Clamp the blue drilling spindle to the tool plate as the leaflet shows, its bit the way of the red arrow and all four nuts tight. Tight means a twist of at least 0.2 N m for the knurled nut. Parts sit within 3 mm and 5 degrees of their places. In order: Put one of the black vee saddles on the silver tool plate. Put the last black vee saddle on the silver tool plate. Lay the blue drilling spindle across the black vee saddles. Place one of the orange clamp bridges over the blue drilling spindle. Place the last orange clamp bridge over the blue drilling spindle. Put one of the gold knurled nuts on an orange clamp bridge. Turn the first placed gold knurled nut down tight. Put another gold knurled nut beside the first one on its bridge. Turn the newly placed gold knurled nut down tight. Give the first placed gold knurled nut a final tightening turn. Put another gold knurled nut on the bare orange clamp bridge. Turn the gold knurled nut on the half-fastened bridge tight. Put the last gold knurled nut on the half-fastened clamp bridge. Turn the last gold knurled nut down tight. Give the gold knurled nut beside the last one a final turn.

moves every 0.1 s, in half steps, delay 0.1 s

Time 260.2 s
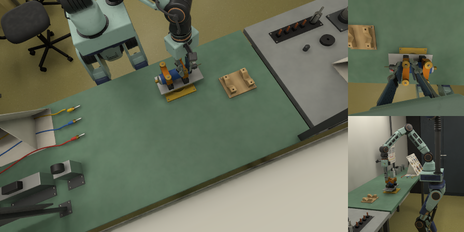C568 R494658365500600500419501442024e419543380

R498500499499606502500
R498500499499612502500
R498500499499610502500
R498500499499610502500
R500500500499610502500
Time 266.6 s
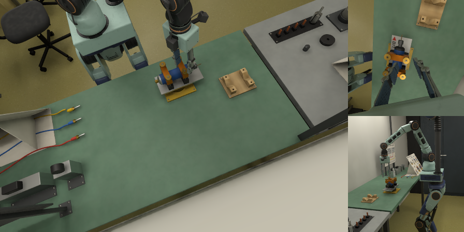C568 R493648365500600500574500433050e431537409

R487426508
R482432511
R482448511
R486464510
R494480506
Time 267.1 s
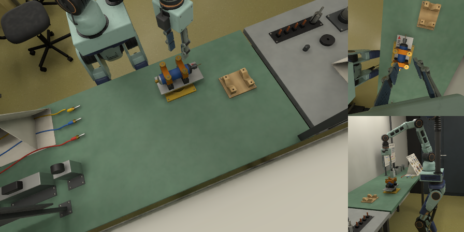C568 R489631367500600500574500433050e421532413

hold
R500500500
hold
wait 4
R500502500
hold
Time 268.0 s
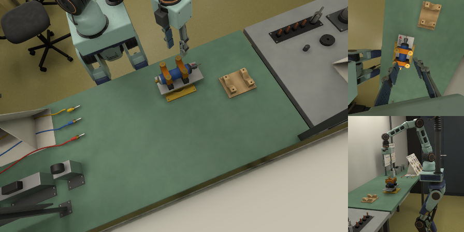C568 R489629368500600500574500433050e419531414

hold
hold
hold
hold
hold
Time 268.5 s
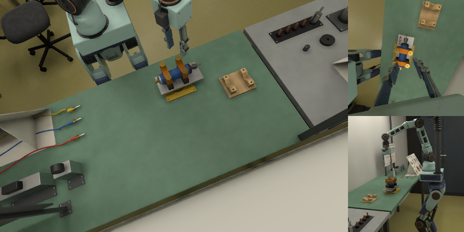C568 R489630368500600500574500433050e419531414

hold
hold
hold
hold
hold
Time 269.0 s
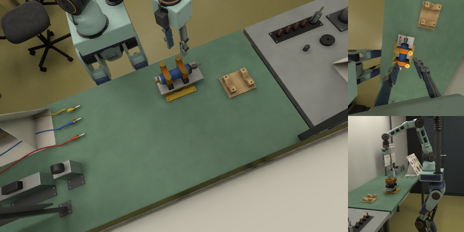C568 R489630368500600500574500433050e419531414

done
